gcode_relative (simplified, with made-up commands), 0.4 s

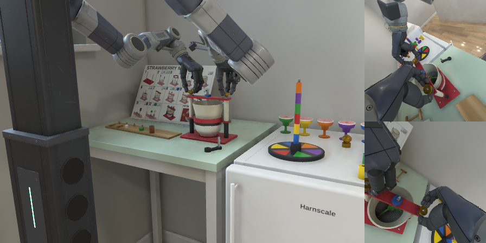R 570 -127 1041, -1 -1 -100, 99 -14 0, 28, tips 15 25 124, 24 67 126, 6 69 126, -10 43 56, -22 42 51. L 573 27 1041, 0 -1 -100, 14 99 -1, 28, tips 15 -26 125, 24 -69 126, 6 -68 126, -10 -43 56, -22 -42 51. Base. Camera -563 -655 1218, 82 53 -23, 53 -85 -3

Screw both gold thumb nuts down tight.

T1 G91 G1 X-0.4 Y-0.2 Z-0.3 A0.3 B0.0 C41.6 S28.6
T1 M100 (index) 0.0 0.3 -1.0
T1 M100 (middle) -0.2 0.3 -1.0
T1 M100 (ring) 0.2 -2.8 7.1
T1 M100 (little) 0.4 -3.0 6.4
T2 G91 G1 X-0.6 Y-0.7 Z-0.1 A0.1 B0.5 C41.6 S28.6
T2 M100 (index) -0.5 1.0 0.0
T2 M100 (middle) 0.0 -0.5 -1.0
T2 M100 (ring) 0.7 1.5 7.6
T2 M100 (little) -0.1 1.6 6.1
